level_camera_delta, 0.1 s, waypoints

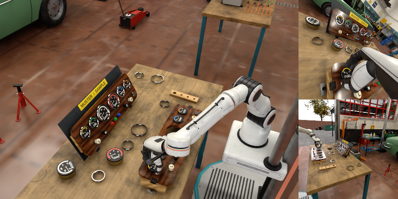R 47 1036 827, 0 100 1, -49 -1 87, 48, tips 22 28 177, 34 97 178, 8 98 178, -15 61 80, -31 60 72. Base. Camera 1114, 2 62 78, 100 -3 0

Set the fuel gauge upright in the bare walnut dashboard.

R500499500500500501506t500497500i500503500m500503500r500500499l501500500 B500500500
